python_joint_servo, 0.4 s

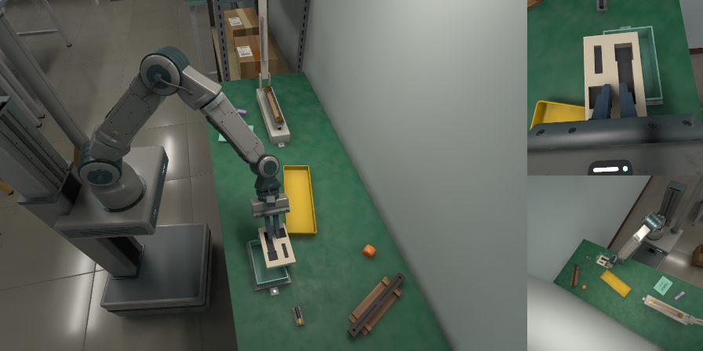R joints -13 39 -27 106 143 -32 106, 575 -195 77, 10 -59 -80, -99 -15 0, 11. Torso joints 496. Base. Camera 520 -583 888, 4 61 -79, 100 -6 0
arm.servo_j([-0.225, 0.683, -0.463, 1.857, 2.489, -0.562, 1.842])
arm.gripper.move(0.011)
torso.move(0.496)
base.move(0.000, 0.000, 0.000)

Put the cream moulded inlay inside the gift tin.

arm.servo_j([-0.213, 0.673, -0.468, 1.881, 2.479, -0.530, 1.847])
arm.gripper.move(0.008)
